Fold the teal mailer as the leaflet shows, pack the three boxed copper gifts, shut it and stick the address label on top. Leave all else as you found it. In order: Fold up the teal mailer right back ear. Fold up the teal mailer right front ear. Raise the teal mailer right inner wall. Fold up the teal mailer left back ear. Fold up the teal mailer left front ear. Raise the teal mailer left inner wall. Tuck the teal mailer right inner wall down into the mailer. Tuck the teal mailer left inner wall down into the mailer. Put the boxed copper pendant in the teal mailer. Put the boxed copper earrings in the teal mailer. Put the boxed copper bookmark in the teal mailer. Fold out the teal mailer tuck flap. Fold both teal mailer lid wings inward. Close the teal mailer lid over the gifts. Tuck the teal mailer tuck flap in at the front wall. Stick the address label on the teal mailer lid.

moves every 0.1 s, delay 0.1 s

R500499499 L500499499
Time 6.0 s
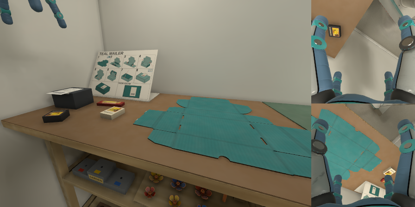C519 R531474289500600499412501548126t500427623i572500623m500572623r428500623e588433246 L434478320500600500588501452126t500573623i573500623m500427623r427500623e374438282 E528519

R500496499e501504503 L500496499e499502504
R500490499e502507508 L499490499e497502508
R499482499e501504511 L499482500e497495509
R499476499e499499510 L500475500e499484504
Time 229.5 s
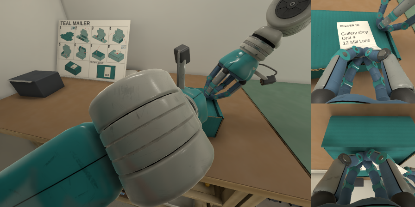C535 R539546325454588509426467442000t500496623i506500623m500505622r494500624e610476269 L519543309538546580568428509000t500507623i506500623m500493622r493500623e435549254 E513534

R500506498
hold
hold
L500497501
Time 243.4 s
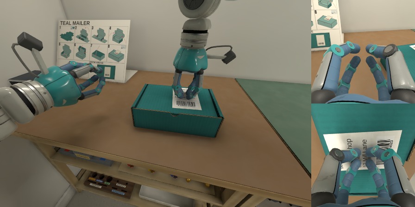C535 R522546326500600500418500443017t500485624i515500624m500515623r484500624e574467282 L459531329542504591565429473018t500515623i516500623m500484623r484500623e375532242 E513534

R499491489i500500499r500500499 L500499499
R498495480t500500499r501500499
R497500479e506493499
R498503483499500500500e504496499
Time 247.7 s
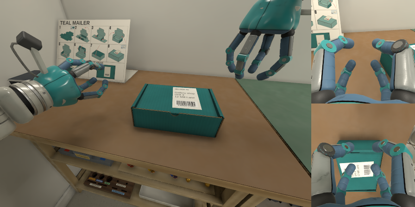C535 R552526316500600499418499443044t500472623i529500623m500529623r471500623e604452270 L459531328542504591565429473044t500529623i529500623m500472623r471500623e375532243 E513534

done
